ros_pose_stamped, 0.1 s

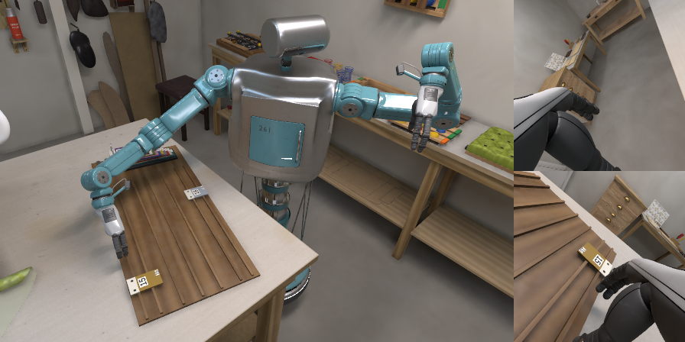R 592 -401 57, 0 1 -100, 74 67 0, 69, tips 15 4 124, 21 89 125, 3 88 125. L 312 409 452, 0 0 -100, -100 0 0, 96, tips 15 12 123, 21 -106 124, 4 -106 125. Base. Camera 1258 149 937, -79 -15 -59, -23 97 5
right_pose: {position: {x: 0.5918, y: -0.4015, z: 0.0571}, orientation: {x: -0.406, y: -0.914, z: -0.003, w: 0.001}}
right_gripper: {position: 0.0691}
right_thumb: {thumb_x: 0.0152, thumb_y: 0.0045, thumb_z: 0.1244}
right_index: {index_x: 0.0208, index_y: 0.0888, index_z: 0.1252}
right_middle: {middle_x: 0.0035, middle_y: 0.0884, middle_z: 0.1253}
left_pose: {position: {x: 0.3123, y: 0.4091, z: 0.4516}, orientation: {x: -0.707, y: 0.707, z: -0.001, w: 0.000}}
left_gripper: {position: 0.0960}
left_thumb: {thumb_x: 0.0151, thumb_y: 0.0120, thumb_z: 0.1231}
left_index: {index_x: 0.0212, index_y: -0.1057, index_z: 0.1242}
left_middle: {middle_x: 0.0041, middle_y: -0.1062, middle_z: 0.1253}
base: {forward: 0.0000, left: 0.0000, turn_left: 0.000}

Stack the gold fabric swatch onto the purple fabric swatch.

right_pose: {position: {x: 0.5935, y: -0.4000, z: 0.0565}, orientation: {x: -0.406, y: -0.914, z: -0.002, w: 0.003}}
right_thumb: {thumb_x: 0.0153, thumb_y: 0.0038, thumb_z: 0.1244}
right_index: {index_x: 0.0208, index_y: 0.0886, index_z: 0.1252}
right_middle: {middle_x: 0.0035, middle_y: 0.0891, middle_z: 0.1253}
left_pose: {position: {x: 0.3145, y: 0.4113, z: 0.4501}, orientation: {x: -0.707, y: 0.707, z: -0.001, w: -0.002}}
base: {forward: 0.0276, left: 0.0390, turn_left: 0.000}
